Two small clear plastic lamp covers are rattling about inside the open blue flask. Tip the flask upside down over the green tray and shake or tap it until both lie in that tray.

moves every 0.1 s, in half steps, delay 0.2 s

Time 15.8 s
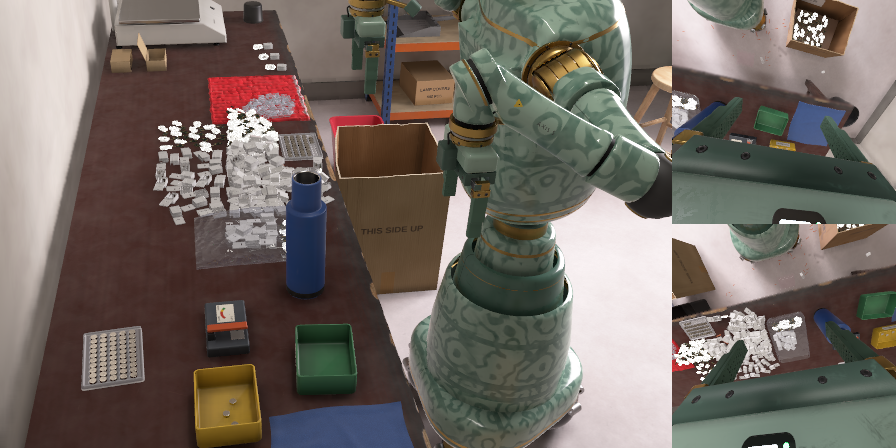C533 R510635588500600499519499402110e509582662 L547653497500600499518499402110e610626480

hold
L495504504500502504500
L485512511501506513500
L474520519504512522500
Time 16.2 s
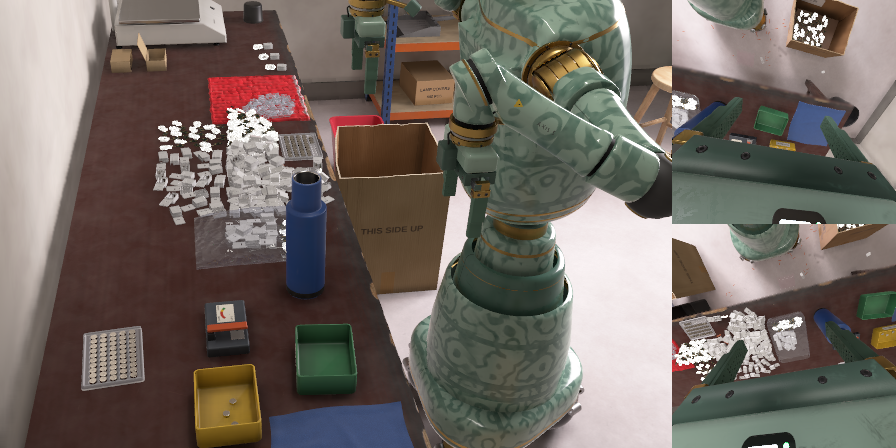C533 R510635588500600499519499402110e509582662 L547653497500600499518499402110e610626481

R503498501 L465528525507516530500
L463530528507516534500
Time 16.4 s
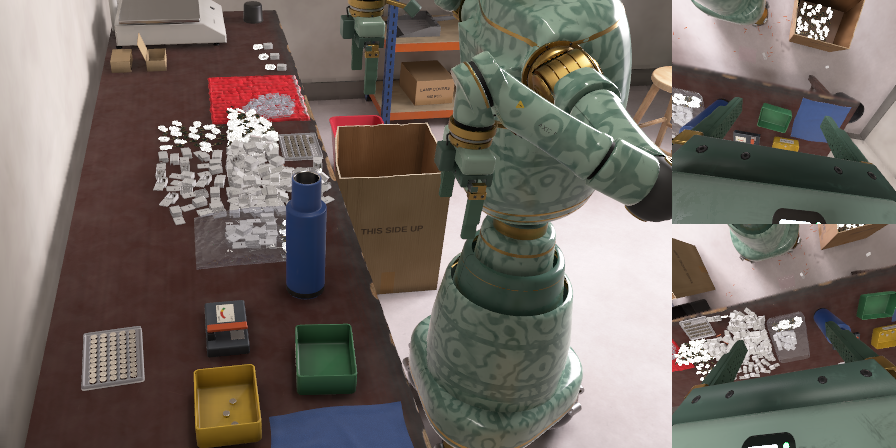C533 R510635588500600499519499402110e509582661 L545654499494600500515501401110e611628481

L461532529508518536500e509586520
L459532530508518536500e502598528
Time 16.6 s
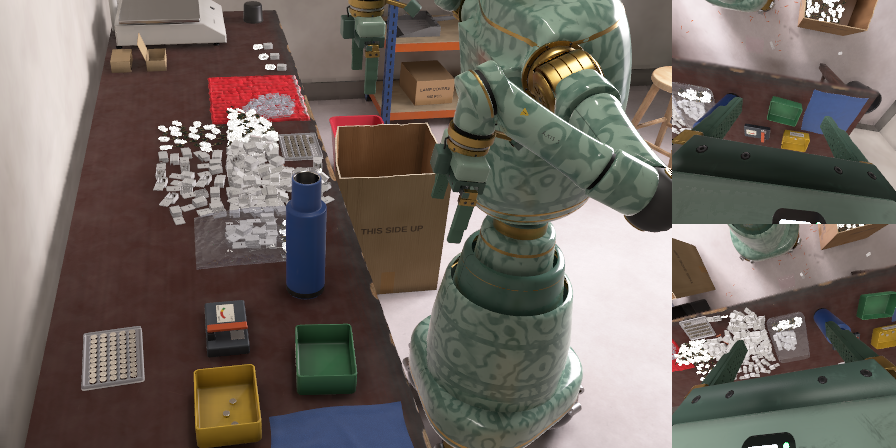C533 R510635588500600499519499402110e509582661 L541658502483598504509505401110e612632481

L458530533506518537500e491606537
L458530533506518537500e488616550
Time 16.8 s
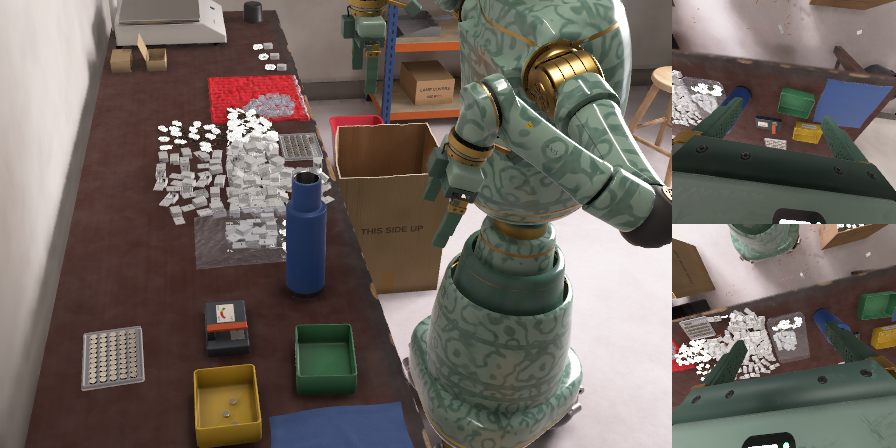C533 R510635588500600499519499402110e510582661 L537661505471595508501509400110e613641483

L460530532507518534500e482618561
L459528535507518534500
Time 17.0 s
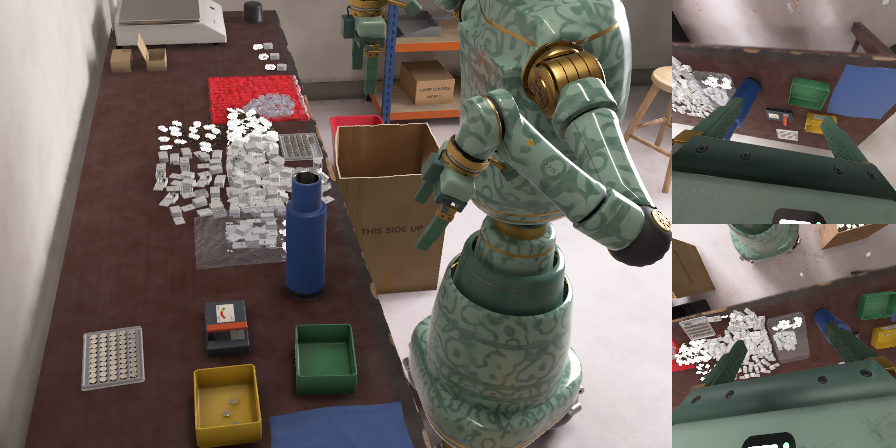C533 R510635588500600499519499402110e510582662 L532664509460591513493511401110e612652487

L459526535507518534500
L461528534508516536500
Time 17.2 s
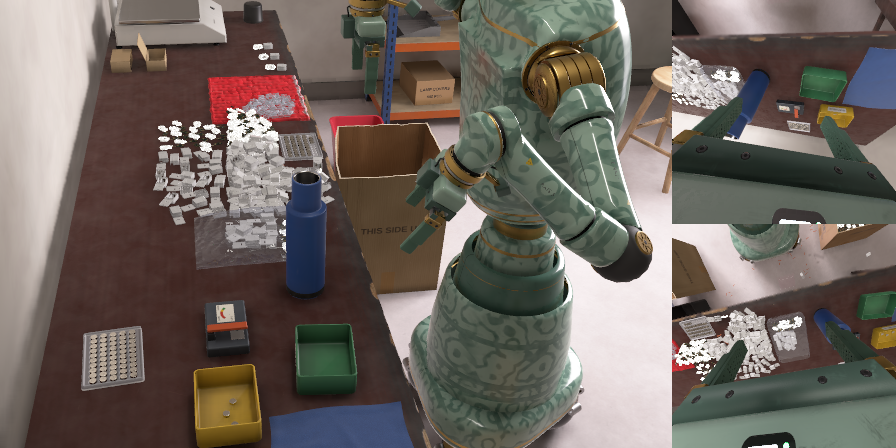C533 R510635588500600499519499402110e510582662 L527668512450585519485513402110e611664493

L461528534506516537500
L461528534505516535500e460582618
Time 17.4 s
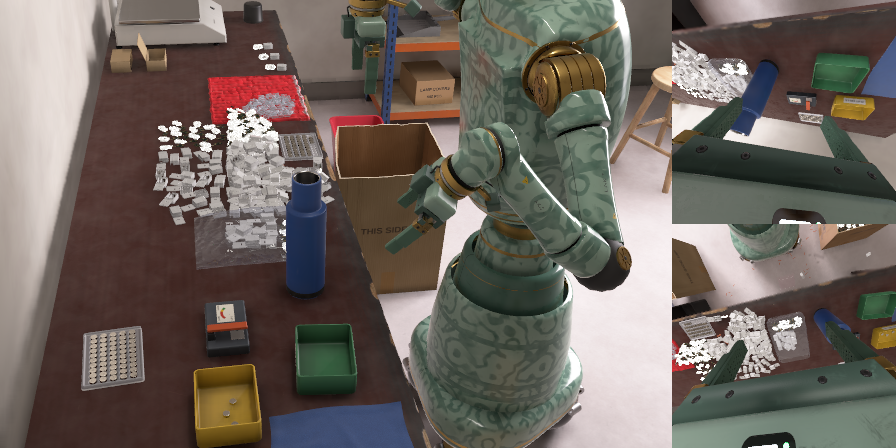C533 R510635588500600499519499402110e510582662 L523671516441577525477513404110e608676502

L461526534507516534500e456566618
L459526535507516534500e457550615
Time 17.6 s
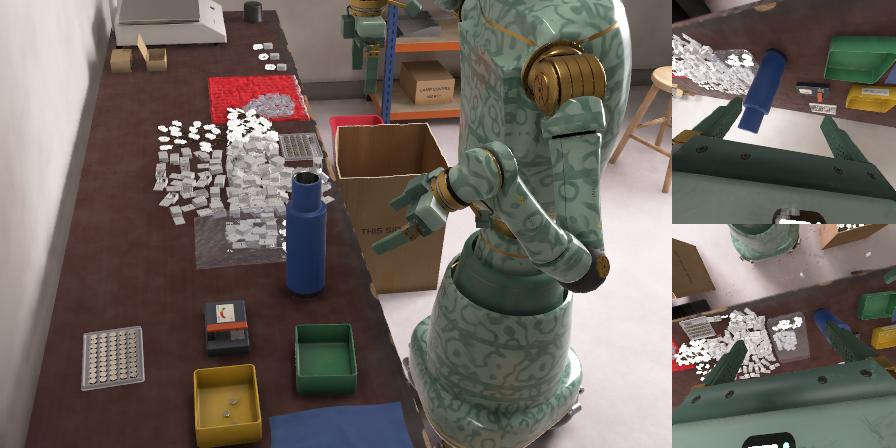C533 R510635588500600499519499402110e510582662 L519674520433568531469512406110e605686514

L459526535505518535500e458536610
L461526534505518535500e459524601
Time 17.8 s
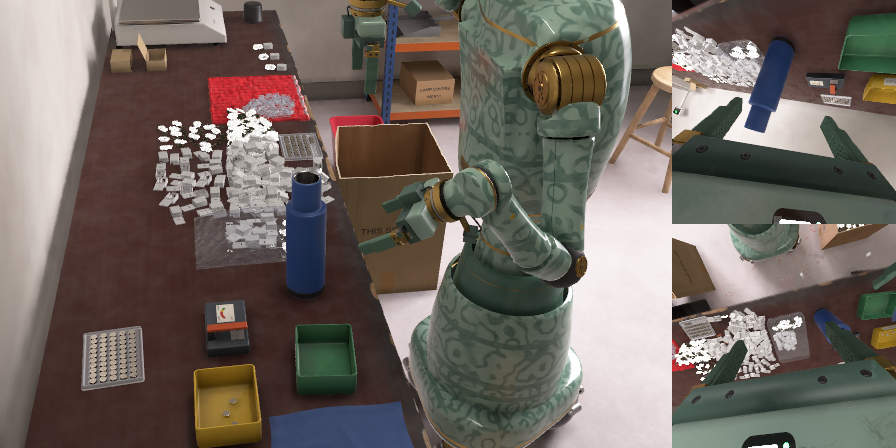C533 R510635588500600499519499402110e510582661 L514677524427558537462511408110e600693526

L461526536505516535500
L464524532505514531500
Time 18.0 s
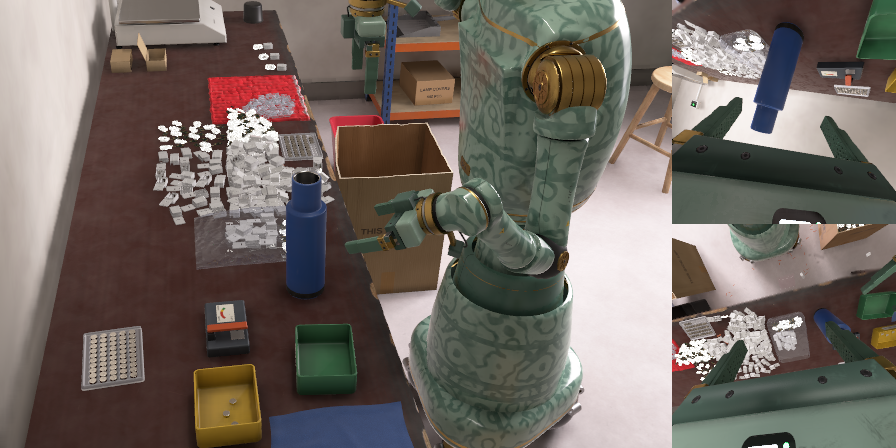C533 R510635588500600499519499402110e510582661 L510680528423547544454507411110e596697538

L471518527505512524500
L482512517503508516500
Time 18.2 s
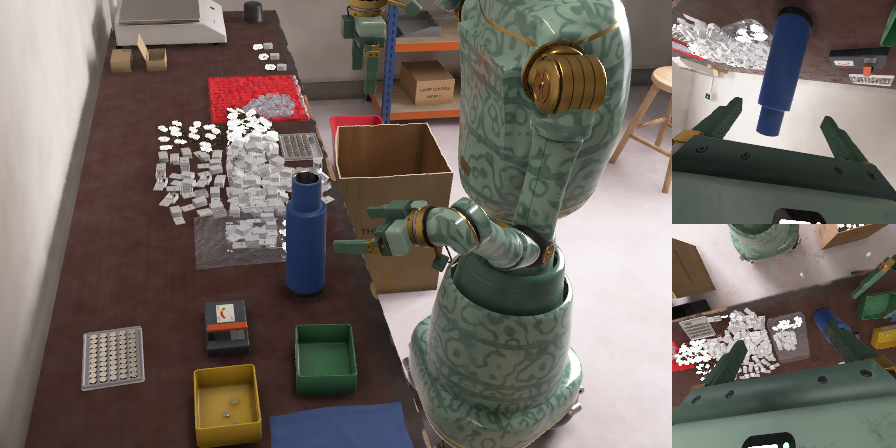C533 R510635588500600499519499402110e510582661 L505683532421536549448503415110e591699548

hold
hold
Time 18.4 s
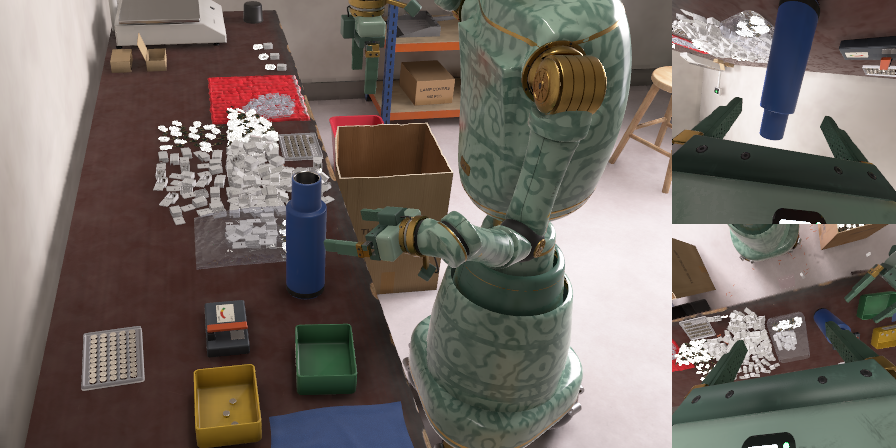C533 R510635588500600499519499402110e510582661 L502685534421528554444501417110e589699553

hold
hold
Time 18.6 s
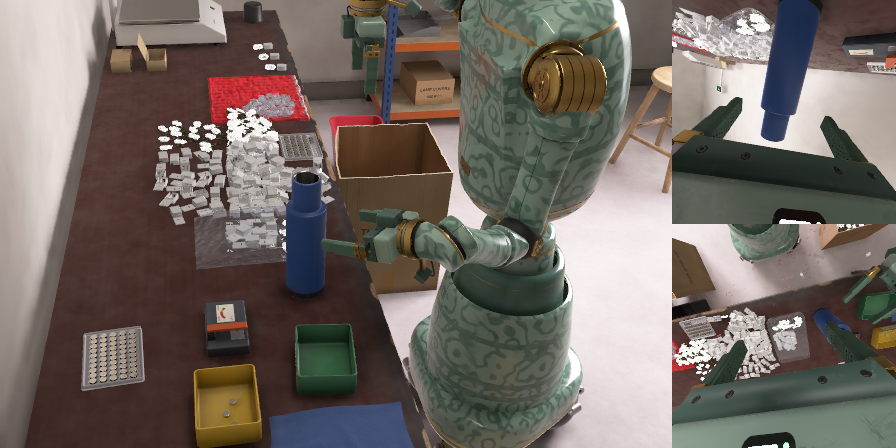C533 R510635588500600499519499402110e510582661 L502685535420527554444500417110e588699555

hold
Le525502477
Le551500452
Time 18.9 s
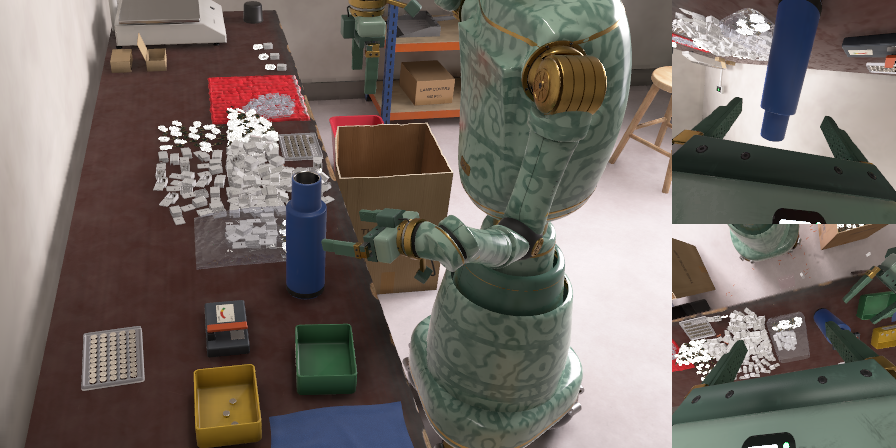C533 R510635588500600499519499402110e510582662 L502685535420527554444500417110e588699555

Le562496438
Le560492435
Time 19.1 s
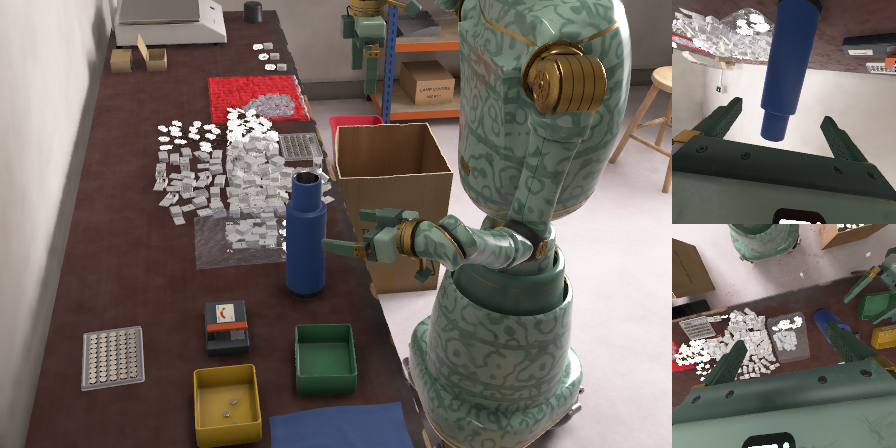C533 R510635589500600499519499402110e509582662 L502685535420528554444500417110e590700553

Le557486434
L497502504e549482440
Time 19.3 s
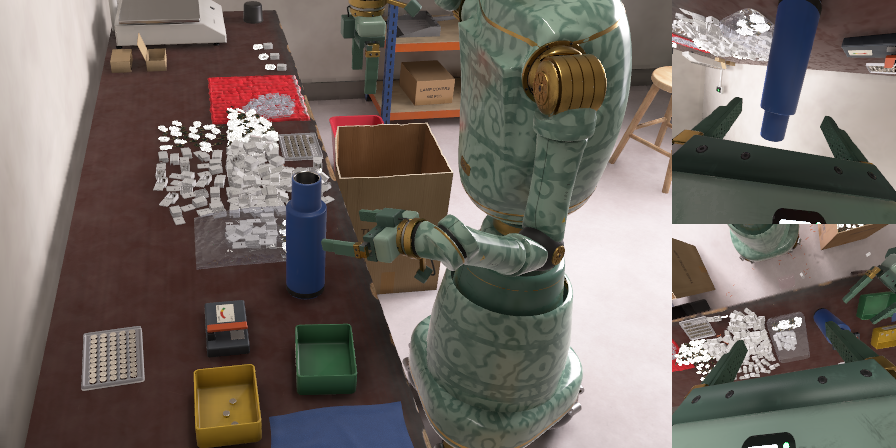C533 R510635588500600499519499402110e509582662 L502685535421528554444500417110e596699546

L481508516505500506500e520492477
L463516528509500515500e487508524
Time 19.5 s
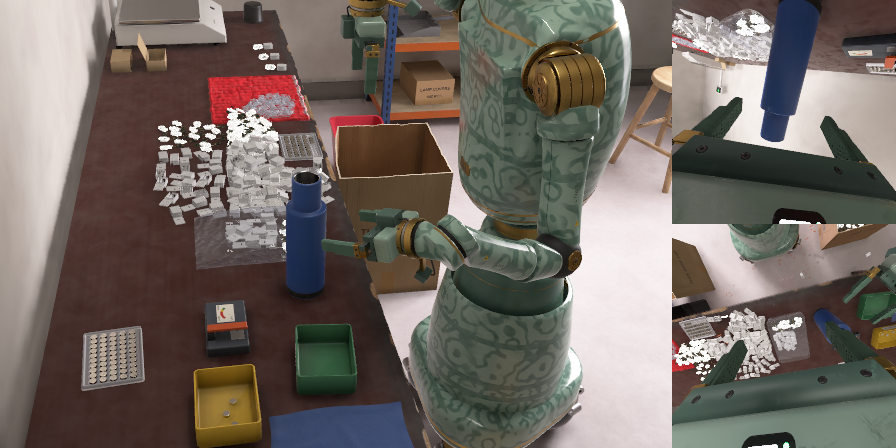C533 R510635588500600499519499402110e509582662 L502685535421528554444500417110e602698539

L447518538514498520500e461516558
L437518545515498524500
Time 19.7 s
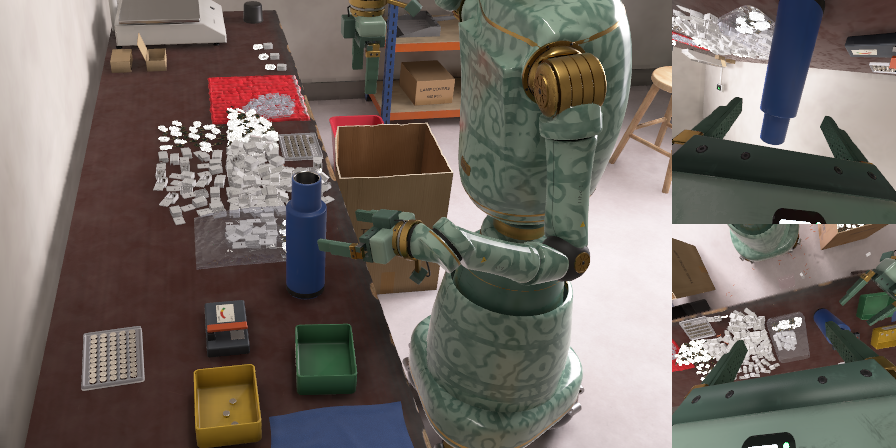C533 R510635588500600499519499402110e509582662 L499686537420524555444500417110e605697535

L433512546515500524500
L434508544514500520500
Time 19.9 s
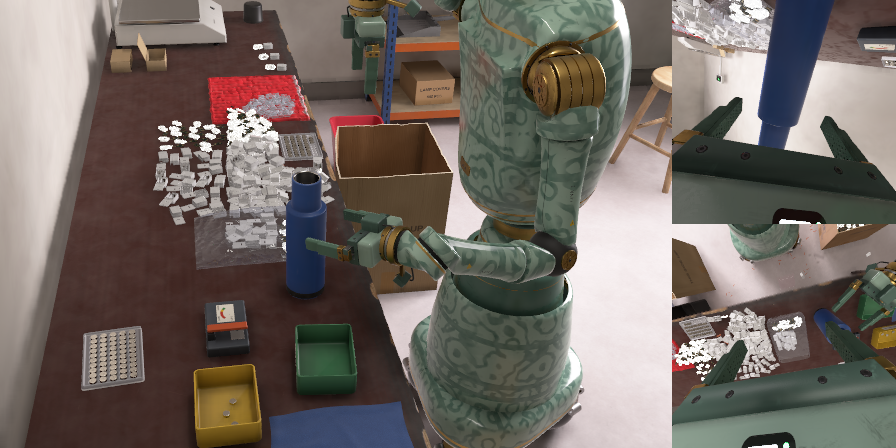C533 R510635588500600499519499402110e510582662 L493688541418514556444500417110e601698541

L448504535
L465500525502498504500
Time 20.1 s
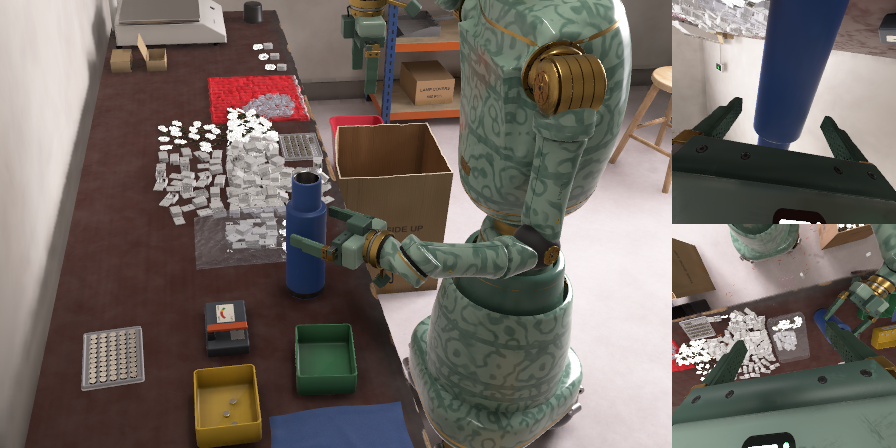C533 R510635588500600499519499402110e510582661 L486689547418503557443500418110e595699548

L484498514
L495498504
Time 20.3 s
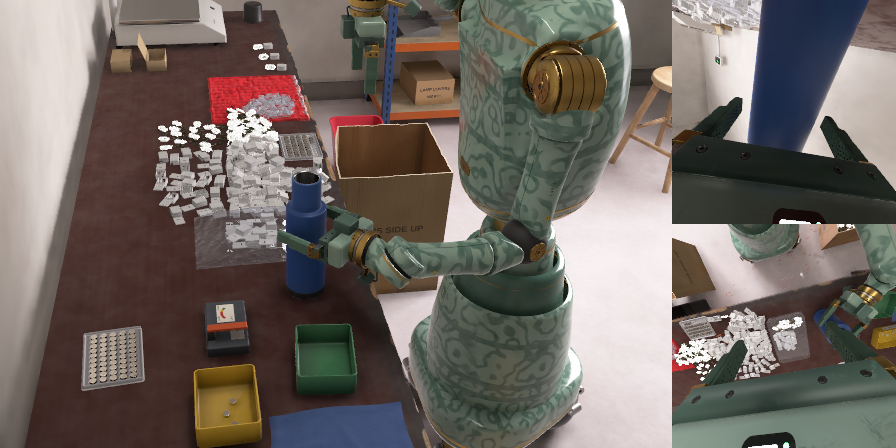C533 R510635588500600499519499402110e510582661 L481690550418500557443500418110e590699552

hold
hold
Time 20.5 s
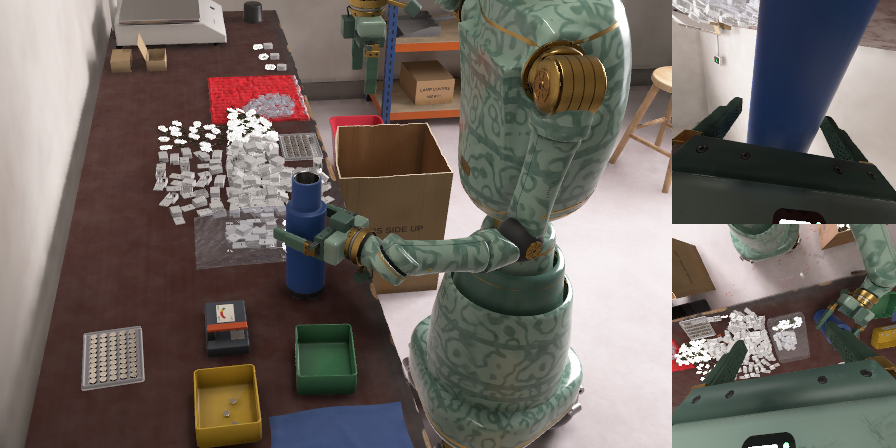C533 R510635588500600499519499402110e510582661 L479690551417500556444500417110e588699553

L502500499500500500460
L502500499500500500460
L500498500500500500460
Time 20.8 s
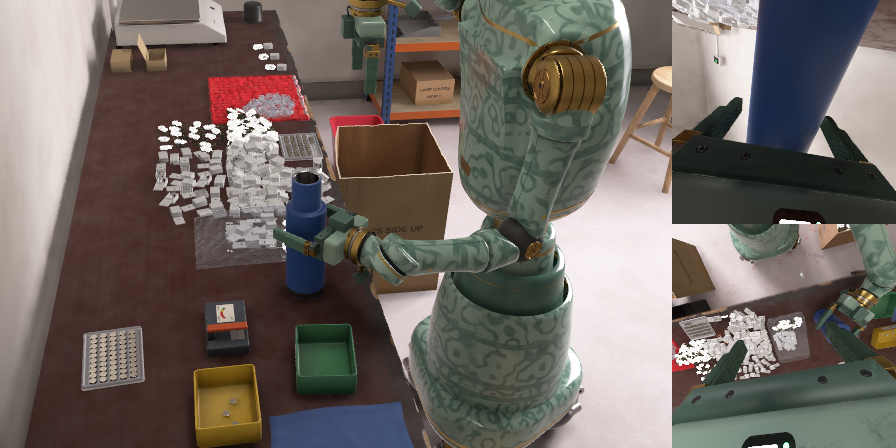C533 R510635588500600499519499402110e509582662 L479690551417500556444500417110e588699553

L500498500500500500460
L500498500500500500490
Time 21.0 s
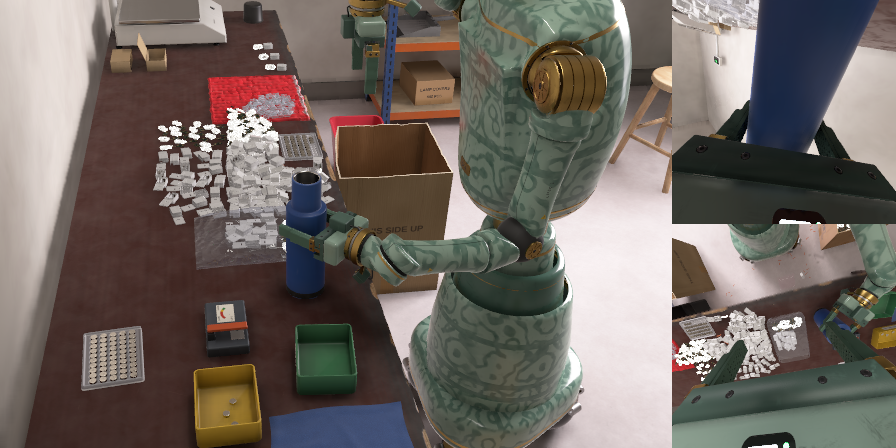C533 R510635588500600499519499402110e509582662 L479690551417500556444500417071e588699553

L501498502500500500490
L501494502500500500490
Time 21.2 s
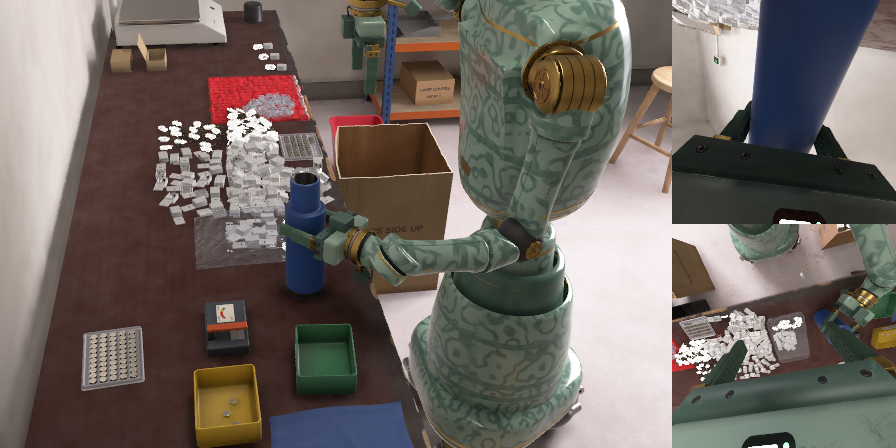C533 R510635588500600499519499402110e509582662 L479690551417500556444500417072e588699553

L503480501
L502458499e494500496
L501438502e489498492
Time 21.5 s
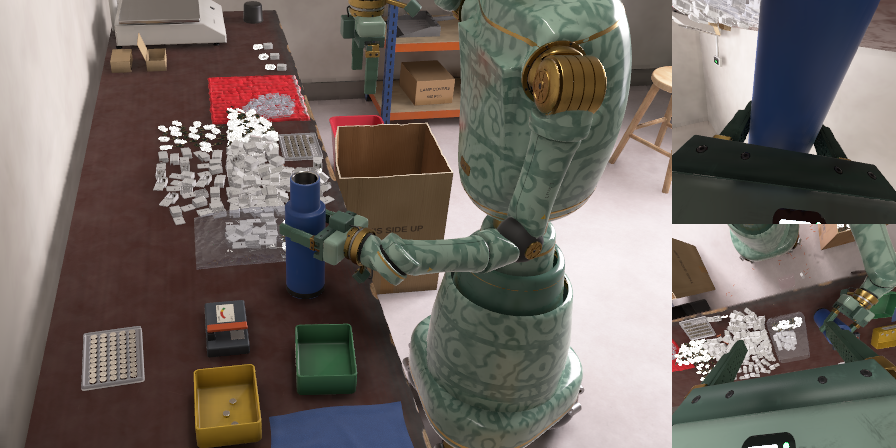C533 R510635588500600499519499402110e510582662 L479690551417500556444500417072e588699553

L501426502e488496484
L501432502
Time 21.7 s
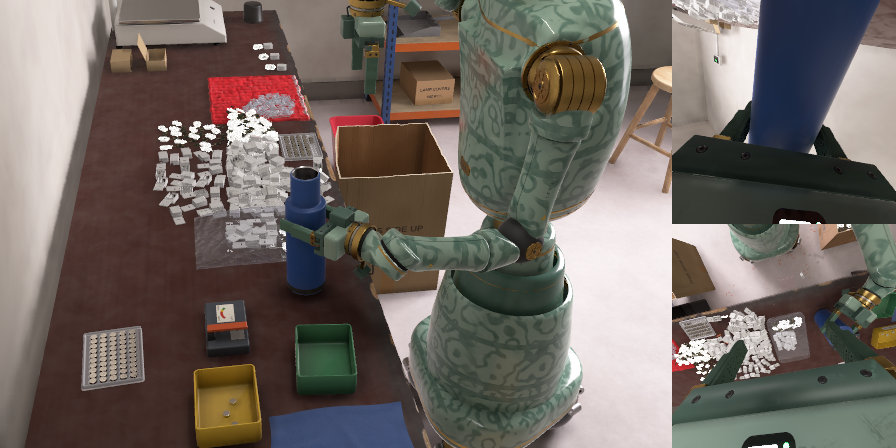C533 R510635588500600499519499402110e510582662 L479686551417500556444500417072e588699553

L501448502
L501472502
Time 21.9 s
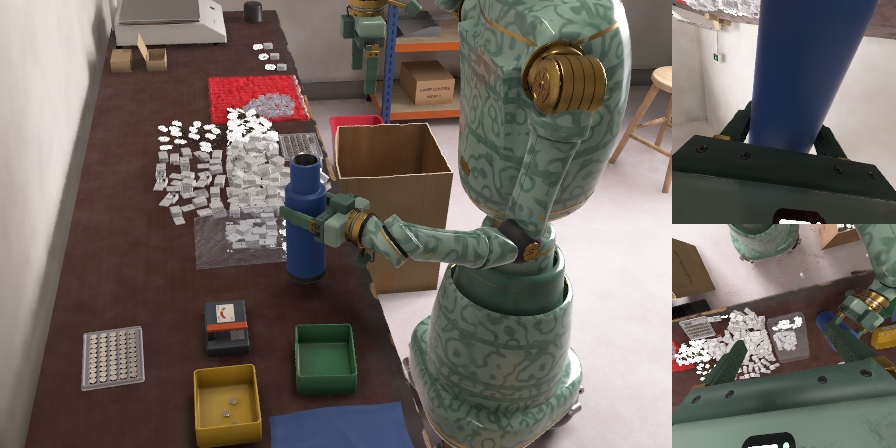C533 R510635588500600499519499402110e510582662 L479678551417501556444500417072e587699551

L502490499
L502496499
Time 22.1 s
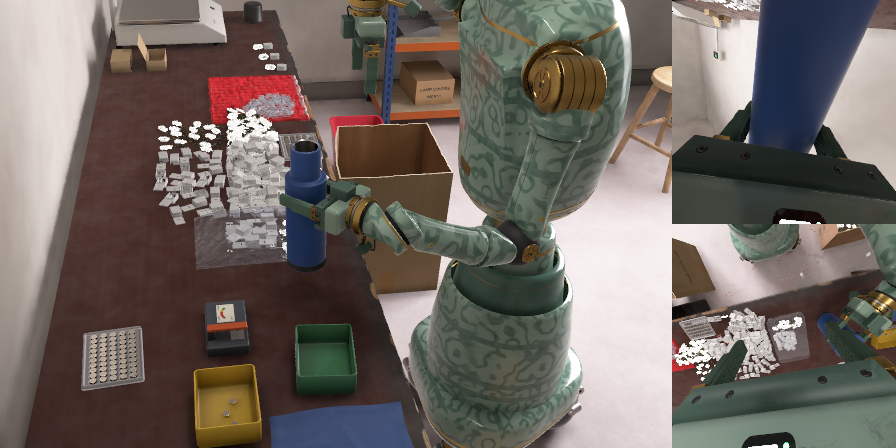C533 R510635588500600499519499402110e510582662 L479673551417501556444500417072e586699549

hold
hold
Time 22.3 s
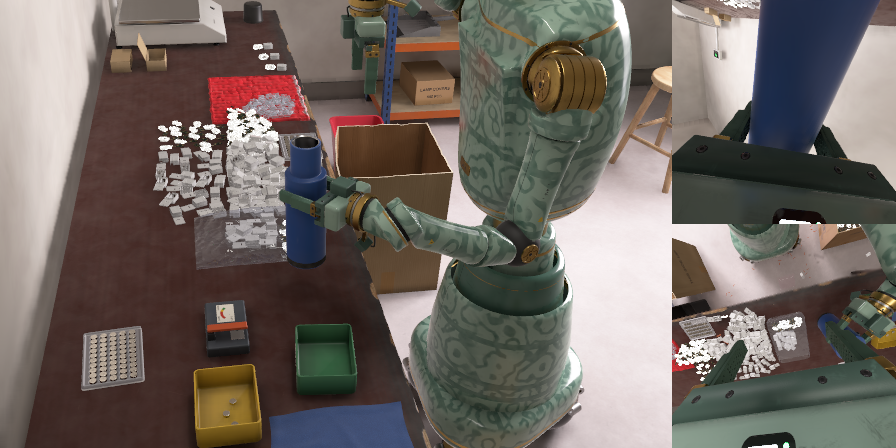C533 R510635588500600499519499402110e510582662 L479672551417500556444500417072e585698549

L502498499502500499500
L504498494511498495500
L508498485519496489500
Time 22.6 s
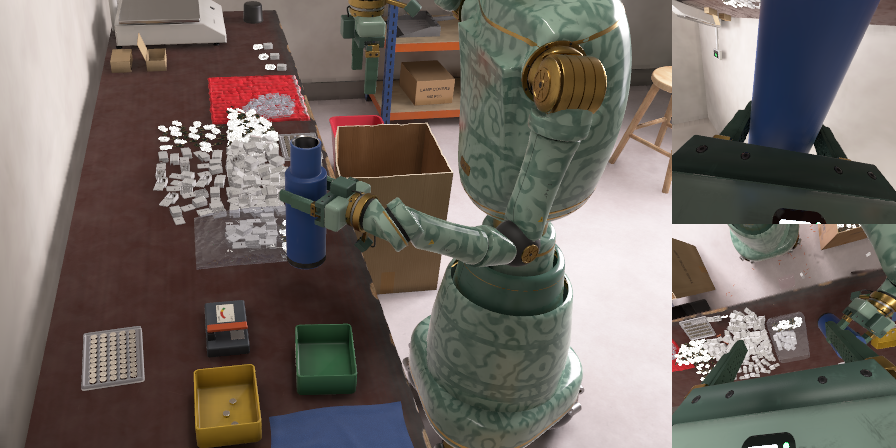C533 R510635588500600499519499402110e510582662 L479672551417500556444500417072e585698549

L521496468531490481500
L531498453542484476500e532504503
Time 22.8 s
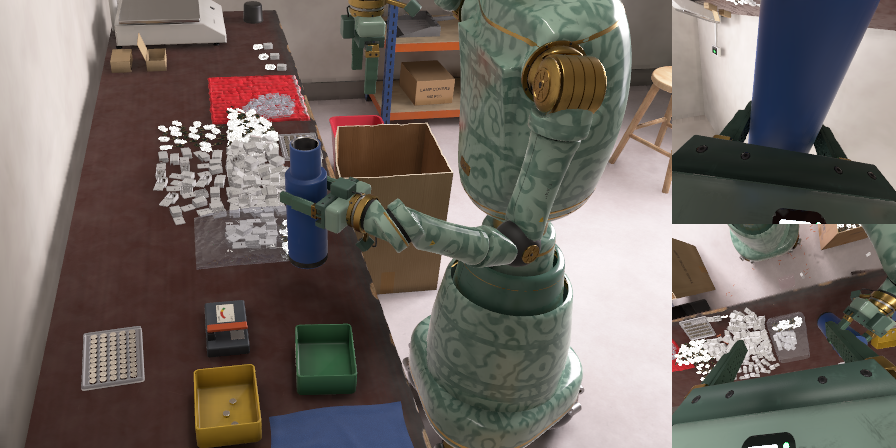C533 R510635588500600499519499402110e510582662 L480672550417500555445506417072e586699548

L537502441550480475500e536506507
L538510436556478474500e541504507
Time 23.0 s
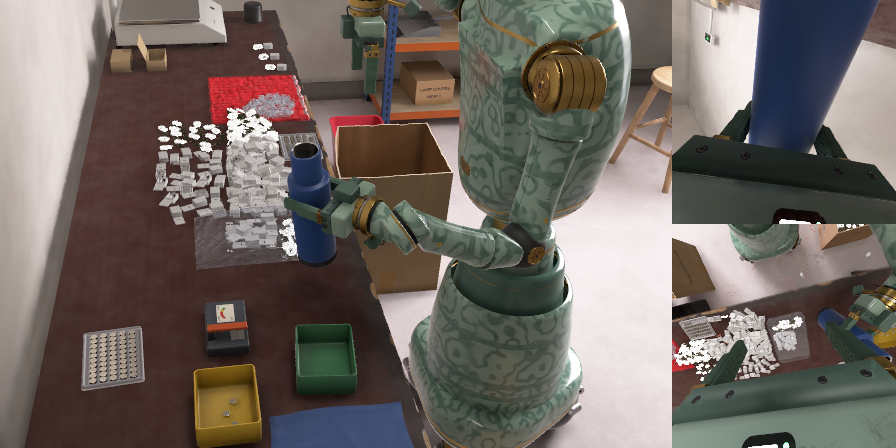C533 R510635588500600499519499402110e509582662 L482672546414500551450522416072e588699547

L537520437561478474500e541502507
L534528440564480477500e538502511
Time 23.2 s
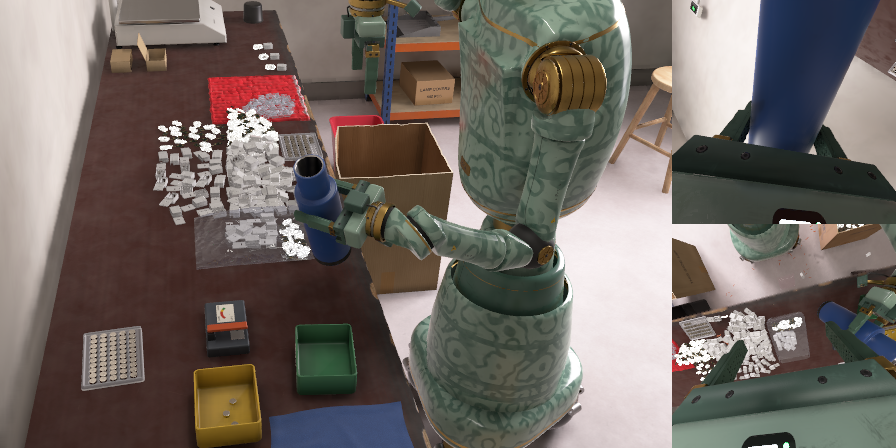C533 R510635588500600499519499402110e509582662 L486672539410500544460543419072e592699548

L531534448563482479500e535502513
L526538457563486479500e527500511
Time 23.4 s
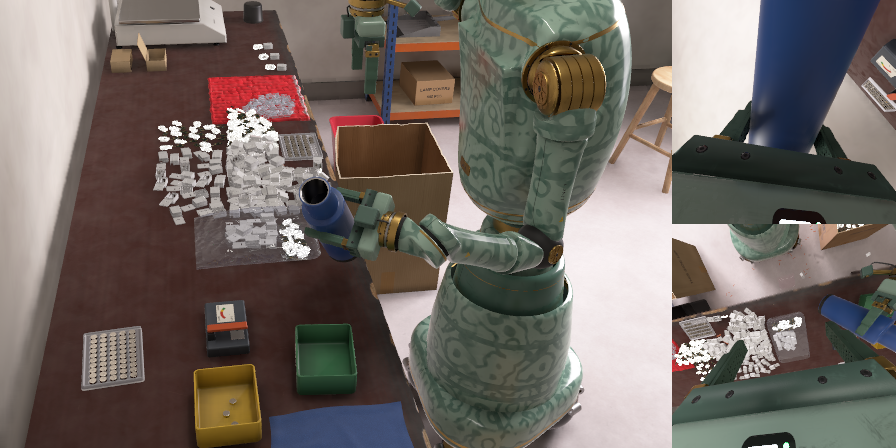C533 R510635588500600499519499402110e510582662 L490675532407500537472564429072e597699549

L520538467566488480500
L516536473567490482500
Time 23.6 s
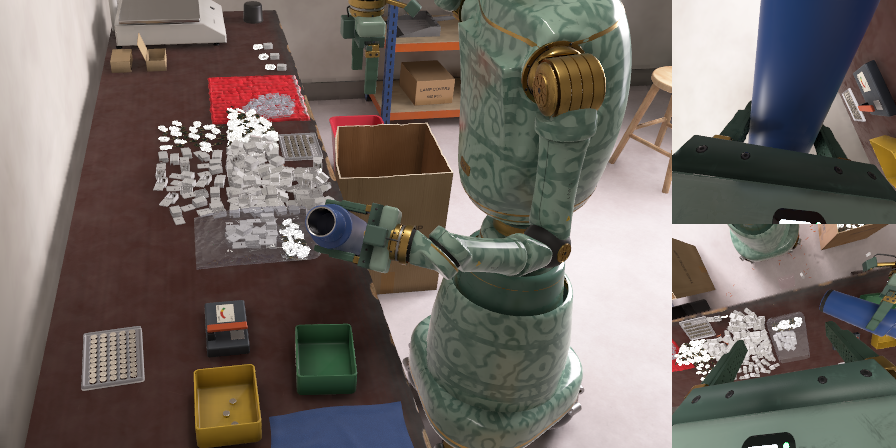C533 R510635588500600499519499402110e509582662 L493679527405499531482581445072e600700550

L511526482567494482500
L507516490567498482500e511498495
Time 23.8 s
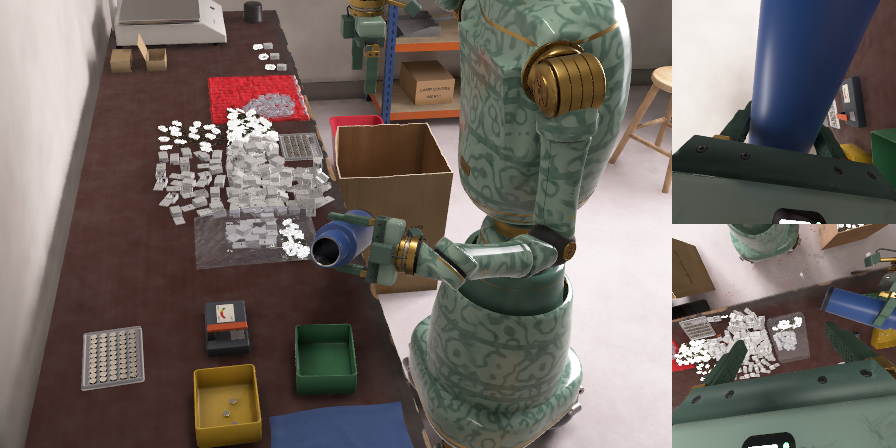C533 R510635588500600499519499402110e509582662 L495684523404499527490594467072e603700551

L503512492568500484500
L500512491568500484500
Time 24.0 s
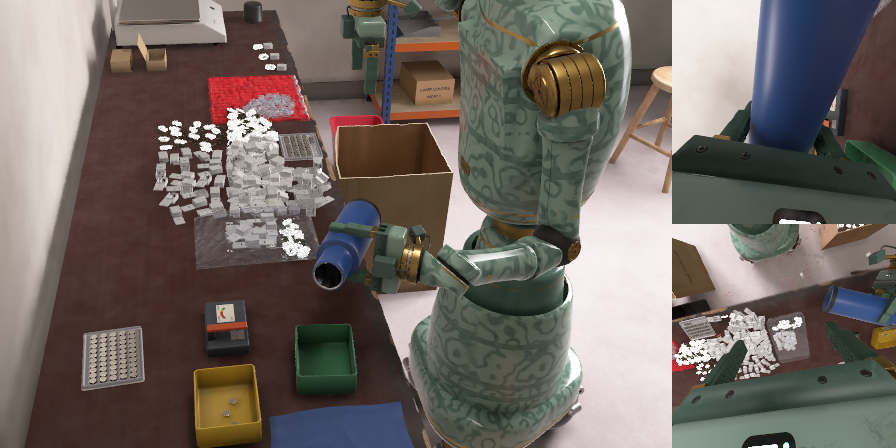C533 R510635588500600499519499402110e509582662 L496686521403500525498600491072e605699551

L498514486568500484500
L494516478568500484500e501498478
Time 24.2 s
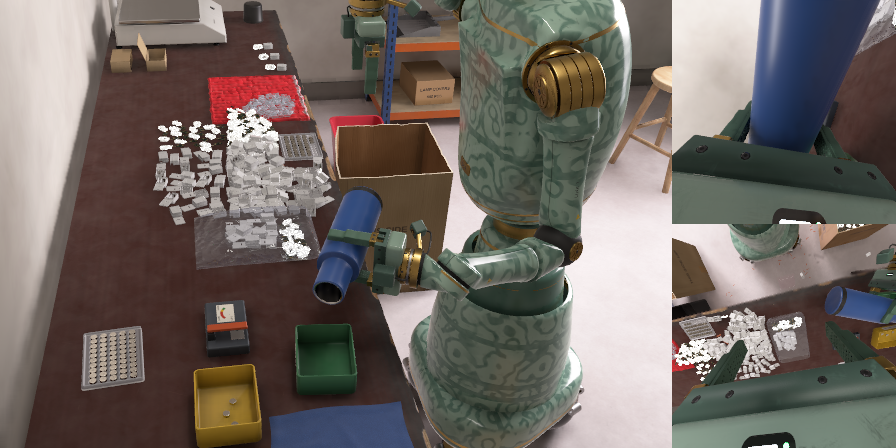C533 R510635588500600499519499402110e510582662 L496688521403500525504599516072e606699550

L494516472568500484500e494498474
L492514464568500484500e495494465
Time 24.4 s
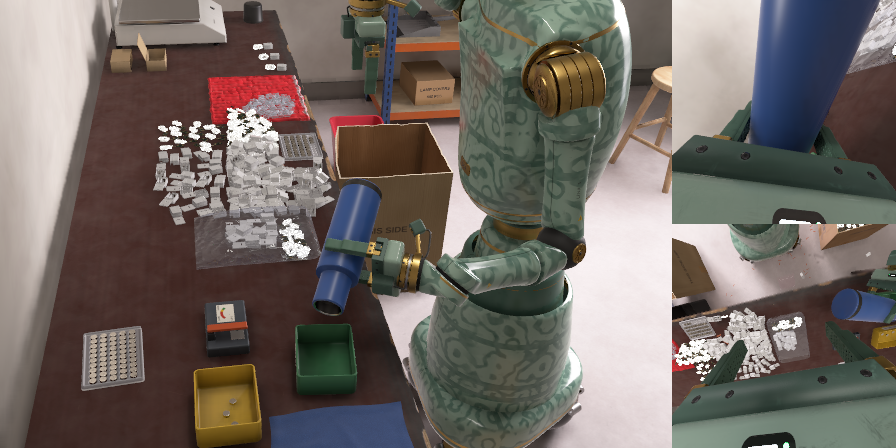C533 R510635588500600499519499402110e509582662 L495690519403500525510591541072e607699547

L491512458568500484500e495492456
L491512451568498484500e493490452
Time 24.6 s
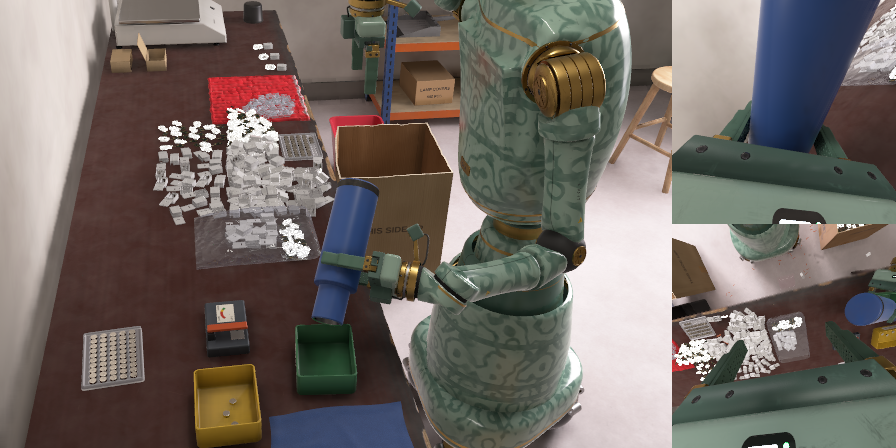C533 R510635588500600499519499402110e509582662 L494692516403500525516576562072e606699545

L489508443567498482500e489486448
L487502438565500483500
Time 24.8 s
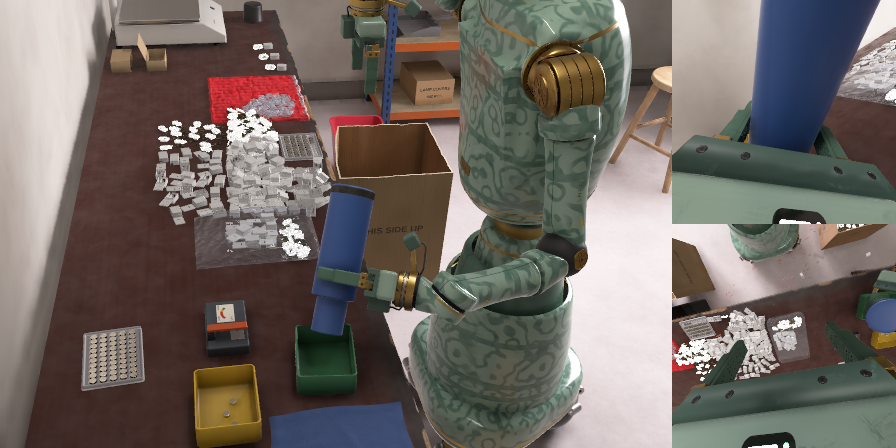C533 R510635588500600499519499402110e509582662 L493693511403499525520557580072e605698540

L486498432566500485500
L486496427568498484500
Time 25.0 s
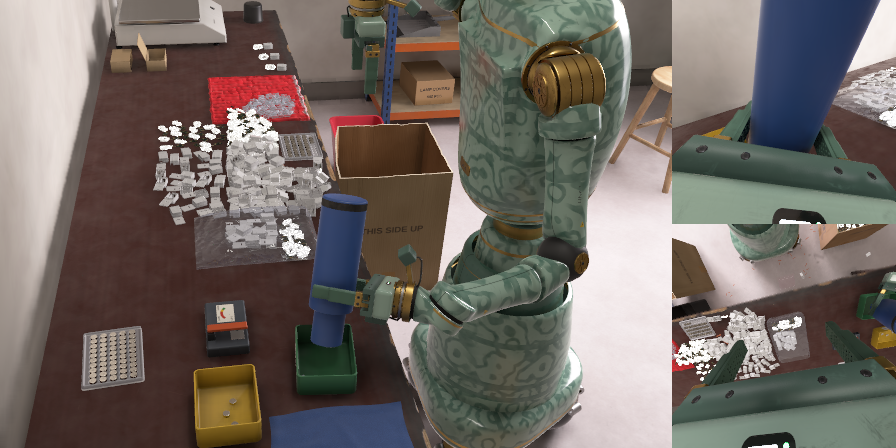C533 R510635588500600499519499402110e510582662 L492694504403500524523534591072e604696534

L485486430569498483500
L488482442559500486500
